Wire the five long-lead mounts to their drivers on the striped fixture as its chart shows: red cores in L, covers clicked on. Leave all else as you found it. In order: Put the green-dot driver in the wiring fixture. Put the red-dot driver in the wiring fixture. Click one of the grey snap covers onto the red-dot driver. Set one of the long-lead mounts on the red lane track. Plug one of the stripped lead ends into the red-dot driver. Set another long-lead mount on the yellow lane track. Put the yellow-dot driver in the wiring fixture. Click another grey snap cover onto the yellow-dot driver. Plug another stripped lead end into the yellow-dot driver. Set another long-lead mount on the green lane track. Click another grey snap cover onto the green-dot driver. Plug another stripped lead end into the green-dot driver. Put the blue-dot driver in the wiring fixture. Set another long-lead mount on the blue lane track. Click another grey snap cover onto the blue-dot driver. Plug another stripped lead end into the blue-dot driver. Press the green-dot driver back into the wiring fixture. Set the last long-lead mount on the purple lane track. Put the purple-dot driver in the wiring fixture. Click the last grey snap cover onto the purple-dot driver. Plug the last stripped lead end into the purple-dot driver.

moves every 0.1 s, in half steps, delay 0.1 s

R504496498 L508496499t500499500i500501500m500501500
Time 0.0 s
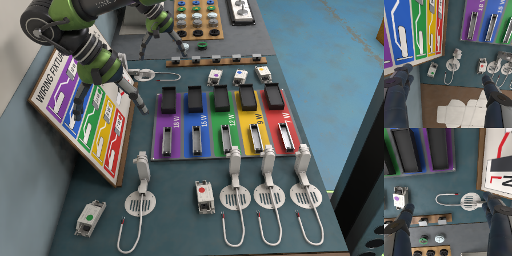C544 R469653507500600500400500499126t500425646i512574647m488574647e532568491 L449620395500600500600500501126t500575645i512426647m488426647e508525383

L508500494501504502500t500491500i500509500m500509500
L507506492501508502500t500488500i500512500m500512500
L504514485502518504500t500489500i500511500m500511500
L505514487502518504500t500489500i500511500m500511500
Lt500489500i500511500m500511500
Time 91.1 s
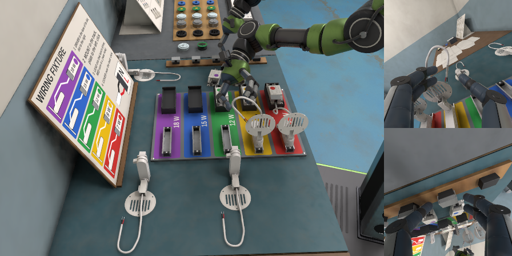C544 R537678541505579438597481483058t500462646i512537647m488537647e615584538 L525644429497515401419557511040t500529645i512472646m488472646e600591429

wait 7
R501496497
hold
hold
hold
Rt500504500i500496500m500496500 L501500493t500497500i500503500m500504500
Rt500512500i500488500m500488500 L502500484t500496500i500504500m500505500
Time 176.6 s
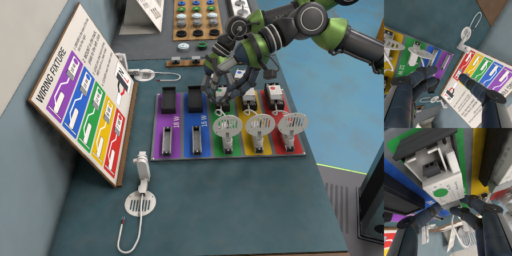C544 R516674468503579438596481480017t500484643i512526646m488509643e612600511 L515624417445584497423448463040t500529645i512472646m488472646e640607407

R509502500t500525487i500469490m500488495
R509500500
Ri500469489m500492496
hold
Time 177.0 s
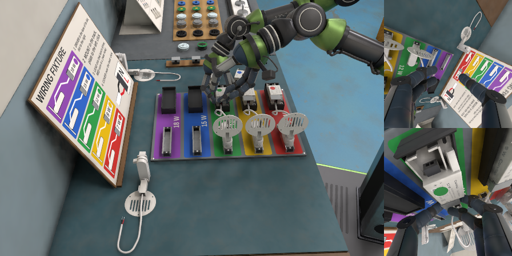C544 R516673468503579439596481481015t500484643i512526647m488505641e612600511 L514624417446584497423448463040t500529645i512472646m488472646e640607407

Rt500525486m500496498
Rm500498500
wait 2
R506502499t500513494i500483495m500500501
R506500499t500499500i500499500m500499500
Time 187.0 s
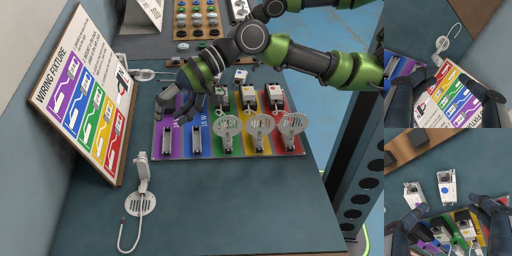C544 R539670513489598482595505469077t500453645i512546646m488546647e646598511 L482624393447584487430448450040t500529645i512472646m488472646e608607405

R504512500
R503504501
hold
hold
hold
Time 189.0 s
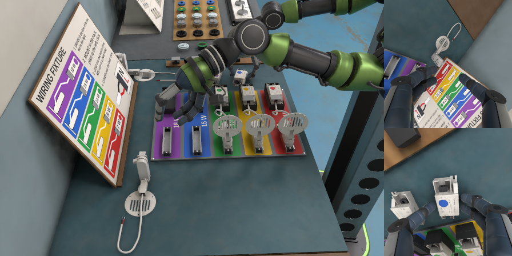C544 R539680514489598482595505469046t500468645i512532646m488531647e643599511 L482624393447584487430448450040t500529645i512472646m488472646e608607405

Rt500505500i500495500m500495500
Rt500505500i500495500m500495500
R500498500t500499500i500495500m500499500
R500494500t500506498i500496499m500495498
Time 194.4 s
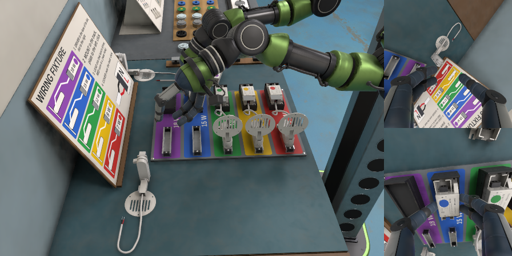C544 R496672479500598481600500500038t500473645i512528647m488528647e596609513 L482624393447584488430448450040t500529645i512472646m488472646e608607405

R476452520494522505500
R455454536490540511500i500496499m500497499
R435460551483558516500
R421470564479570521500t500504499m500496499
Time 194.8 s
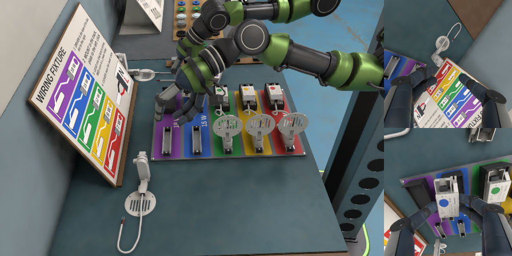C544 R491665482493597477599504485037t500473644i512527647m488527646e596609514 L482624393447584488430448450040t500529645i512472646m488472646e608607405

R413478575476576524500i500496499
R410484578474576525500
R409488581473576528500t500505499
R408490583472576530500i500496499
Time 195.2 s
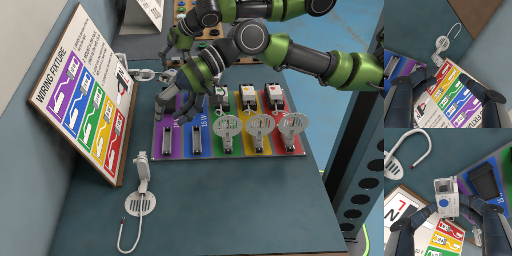C544 R476661494470591472582510444037t500473644i512527646m488527646e593609514 L482624393447584488430448450040t500529645i512472646m488472646e608607405

R409492585470574531500
R410490587468574532500i500495499m500495500
R410492587467572535500t500506499
R411492589467570535500
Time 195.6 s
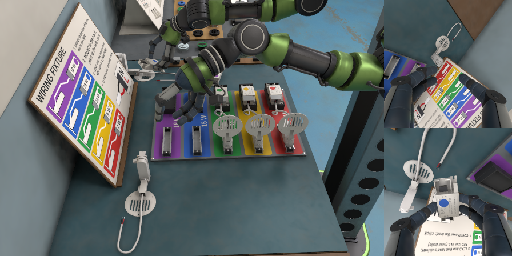C544 R459660509443578475549508413037t500473644i512527646m488527647e586608514 L482624393447584487430448450040t500529645i512472646m488472646e608607405

R414494585468568536500t500506498m500495499
R426498575473558532500
R447508557480544524500t500506498m500495498
R468512536488528517500i500494499
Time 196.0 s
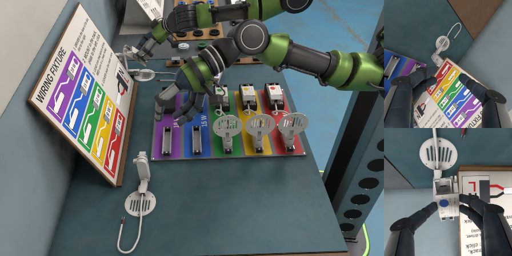C544 R445659523422562488514498401036t500474644i512527646m488527647e576606514 L482624393447584487430448450040t500529645i512472646m488472646e608607405

R487512519m500494498
R496508506t500507499
R501504502
hold
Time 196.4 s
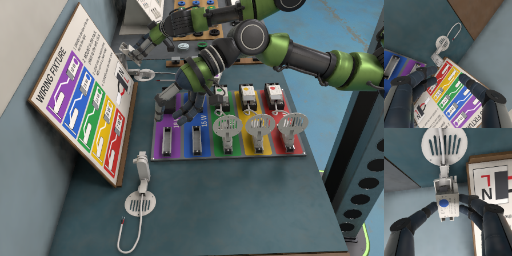C544 R442661526418557492505494400036t500474644i512526646m488527646e571604514 L482624393447584487430448450040t500529645i512472646m488472646e608607405

Rt500507498
hold
Ri500493499
Rt500507498
Rt500508498m500493498
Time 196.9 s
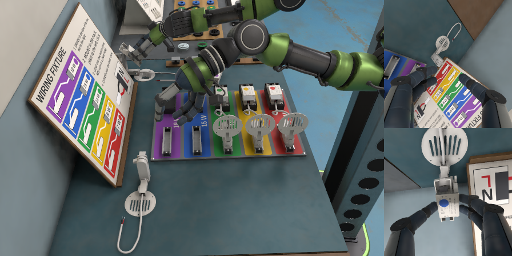C544 R441662526418557493505494400036t500474644i512527647m488527646e571604514 L482624393447584487430448450040t500529645i512472646m488472646e608607405

Ri500493498
hold
hold
Ri500493498
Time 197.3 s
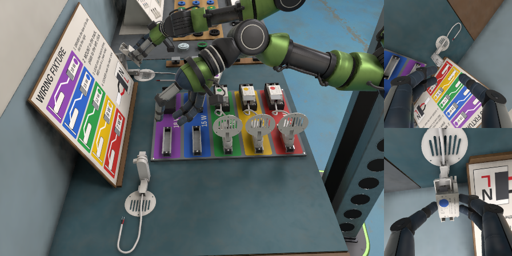C544 R442661526418557492505494400036t500474644i512526647m488526646e571604514 L482624393447584487430448450040t500529645i512472646m488472646e608607405

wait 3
R502496499t500509497
Ri500492498m500493498
hold
R500498500t500509498m500492498
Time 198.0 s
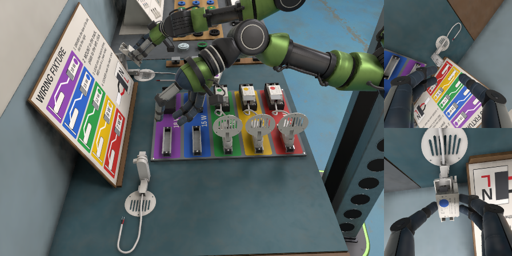C544 R441661526418557492505494400036t500474644i512526646m488527646e571604514 L482624393447584487430448450040t500529645i512472646m488472646e608607405

hold
hold
hold
hold
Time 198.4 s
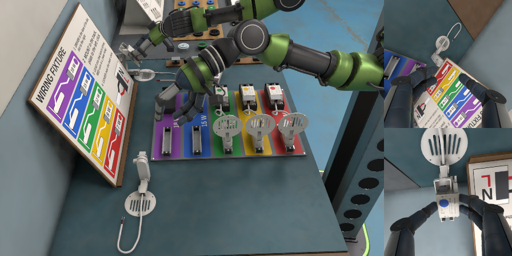C544 R441661526418557492505494400036t500474644i512526646m488526646e571604514 L482624393447584487430448450040t500529645i512472646m488472646e608607405

hold
Rt500510498
Ri500491498
hold
Rt500510497m500491498
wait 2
Rt500511498i500489498m500490498
Rt500521493i500482495m500482495
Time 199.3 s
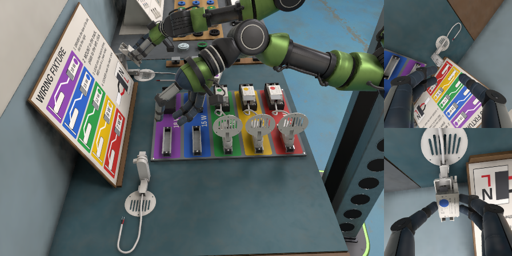C544 R441661526418557492505494400035t500474644i512526646m488526646e571604514 L482624393447584487430448450040t500529645i512472646m488472646e608607405

Rt500529487i500475491m500475491
hold
Rt500529487i500475491
Ri500474491m500475491
R509498491503494497500
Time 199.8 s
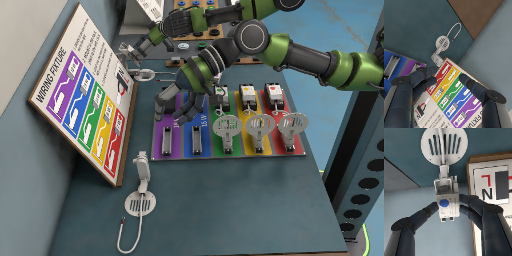C544 R441661526418557492505494400034t500475644i512526646m488526646e571604514 L482624393447584487430448450040t500529645i512472646m488472646e608607405

R522498477508486490500
R542500457518470481500
R563500436527456472500
R579498422533442465500
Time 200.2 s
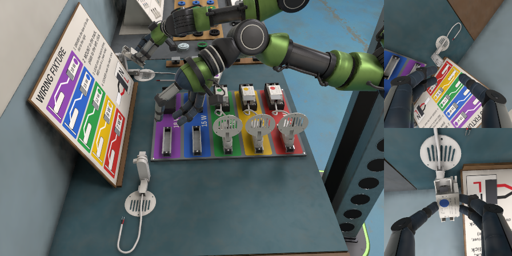C544 R445662522424564488515500401034t500475644i512526646m488526646e573605514 L482624393447584487430448450040t500529645i512472646m488472646e608607405

R588496414536436464500
R593494414538432463500
R595496413538428463500
R595496415536426464500
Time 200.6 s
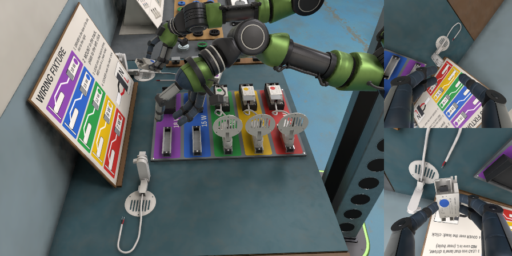C544 R460662507445581480551513415034t500475644i512526646m488526646e584608513 L482624393447584487430448450040t500529645i512472646m488472646e608607405

R594496416534426465500
R594498418533424465500
R594502418529422467500
R593508420527422468500
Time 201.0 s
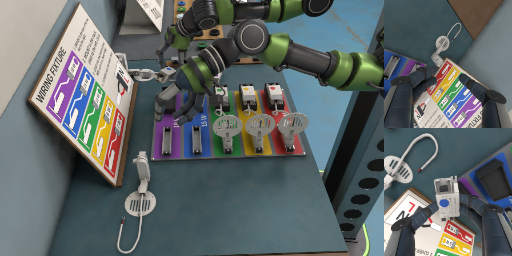C544 R476662493473594480584513447034t500476644i512526646m488526646e590609513 L482624393447584487430448450040t500529645i512472646m488472646e608607405

R592516423524422471500
R583524432520430476500
R567530445515442480500
R547528463509460487500
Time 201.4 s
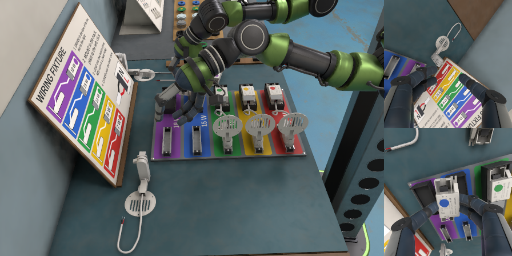C544 R491665481495599487599503488034t500475644i512526646m488526646e594609513 L482624393447584487430448450040t500529645i512472646m488472646e608607405

R527522481
R512514492
R504506498499498498500
hold
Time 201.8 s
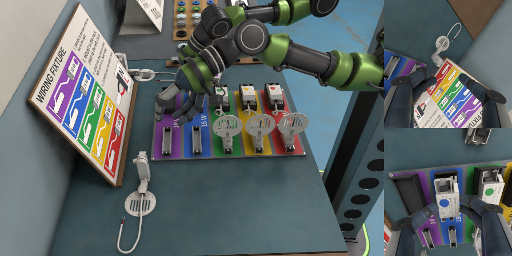C544 R496669478501600490600499501034t500475644i512526646m488526646e594609512 L482624393447584487430448450040t500529645i512472646m488472646e608607405

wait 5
R503500501
R503502501
R501508502501500497500
R502512504
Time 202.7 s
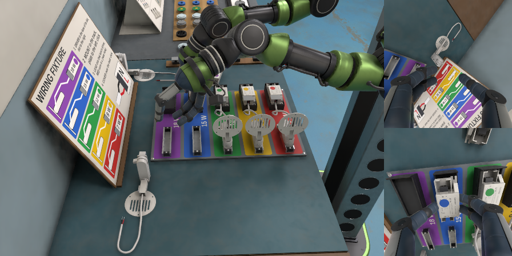C544 R496669478502599490600499501034t500475644i512526646m488526646e594609512 L482624393447584487430448450040t500529645i512472646m488472646e608607405

R500514504501500497500
R501514506
R502512505
R503510503
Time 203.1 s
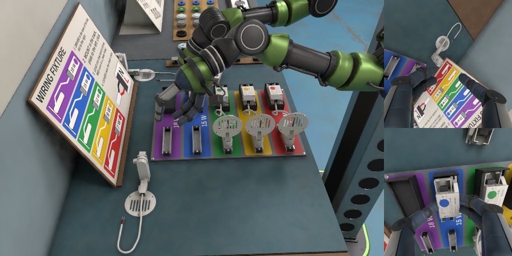C544 R496671478503600491600497501034t500475644i512526646m488526646e593609512 L482624393447584487430448450040t500529645i512472646m488472646e608607405

R504508500
R503506501
R503504501
hold
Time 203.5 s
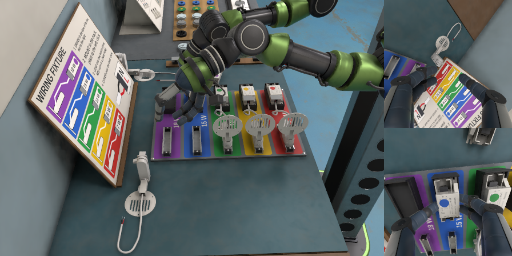C544 R496673478503600491600497501034t500475644i512526646m488526646e593609512 L482624393447584487430448450040t500529645i512472646m488472646e608607405

R502500499
R502500499
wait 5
R503498501t500515495i500486496m500487496
Rt500499500i500499500m500499500
Rt500499500i500501500m500501500
R501496502t500498500i500503500m500503500
Rt500497500i500504500m500504500
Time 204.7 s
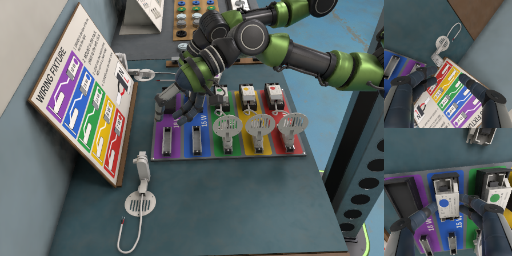C544 R496673478503600491600497501038t500473644i512527647m488528646e593609512 L482624393447584487430448450040t500529645i512472646m488472646e608607405

R500492500t500493501i500508500m500507500
R500478500t500492501i500506500
R495462504498504501500t500494501
R481452515496518506500
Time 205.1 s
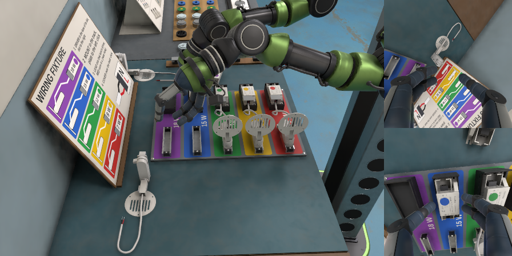C544 R496671478503600491600497501051t500466645i512534647m488534646e593609512 L482624393447584487430448450040t500529645i512472646m488472646e608607405

R465452529490534511500
R442458546484552518500
R426466560478566525500t500499500
R415476569476572529500
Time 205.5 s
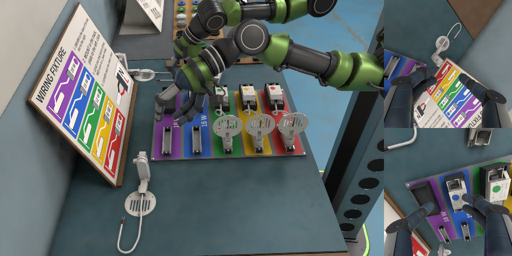C544 R489664484494599484598503480053t500465645i512535647m488535646e593609512 L482624393447584488430448450040t500529645i512472646m488472646e608607405

R413484575472574530500
R410488578471574533500
R409490581469574534500
R410492583467574535500
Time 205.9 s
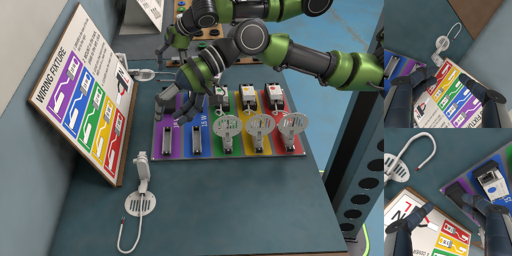C544 R473661496469592477579512440054t500464645i512535647m488535646e590609513 L482624393447584488430448450040t500529645i512472646m488472646e608607405

R409494585466572537500
R410494587465572538500
R410492587465570538500
R412492586465568540500
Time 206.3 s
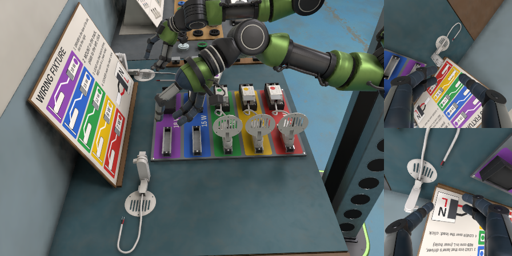C544 R457660510441578478545509411054t500464645i512535647m488535646e584608513 L482624393447584488430448450040t500529645i512472646m488472646e608607405

R419496583466562537500
R437504568473550532500
R456510548480536524500
R477512528489522514500
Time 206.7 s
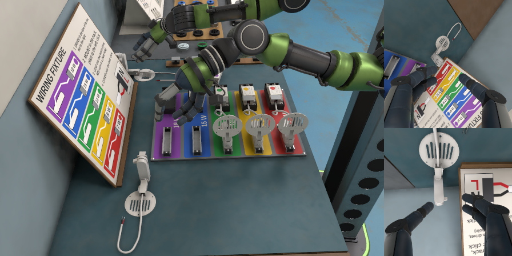C544 R443660523422561488512497401054t500464645i512535647m488535646e574605514 L482624393447584487430448450040t500529645i512472646m488472646e608607405

R491510513
hold
hold
hold
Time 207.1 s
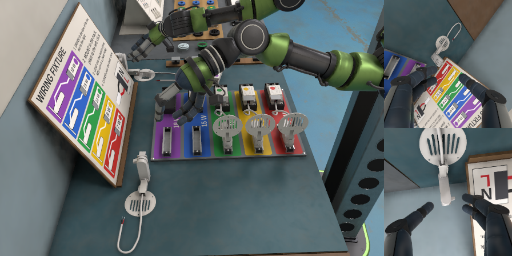C544 R441661526418557492506494400054t500464645i512535647m488535646e571604514 L482624393447584487430448450040t500529645i512472646m488472646e608607405

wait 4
R498502501t500505500i500495500m500495500
R494506501
R483514501500502500500i500495500m500495500
R472524502500504500500t500505500i500495500m500495500
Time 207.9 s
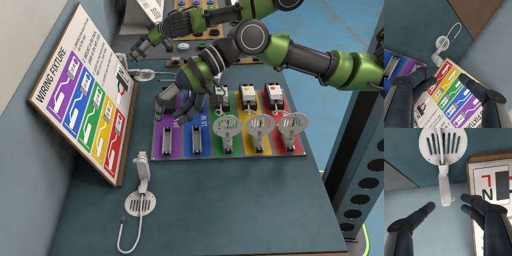C544 R440662526418557492506494400047t500468645i512531647m488531647e570604514 L482624393447584487430448450040t500529645i512472646m488472646e608607405

R461532502i500497499m500497499
R458534504t500514497i500489498m500489498
R462532504500502500500t500504499i500496499m500497499
R470526502t500511497i500490498m500491498
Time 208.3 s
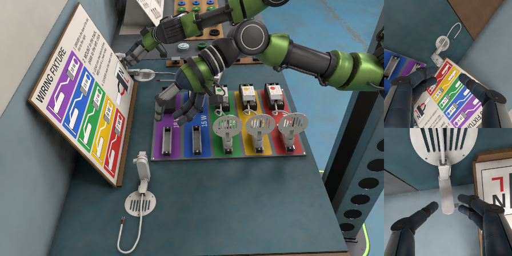C544 R434668526418557493504494400031t500476644i512524646m488524645e560600514 L482624393447584487430448450040t500529645i512472646m488472646e608607405

R480518500t500494502i500504501m500504502
R489510500m500505502
R496502500m500507502
Rm500505501
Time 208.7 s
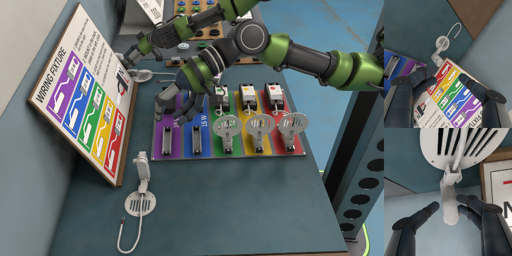C544 R430671526418557494503494400035t500474645i512525646m488526647e552595514 L482624393447584487430448450040t500529645i512472646m488472646e608607404

hold
hold
hold
hold
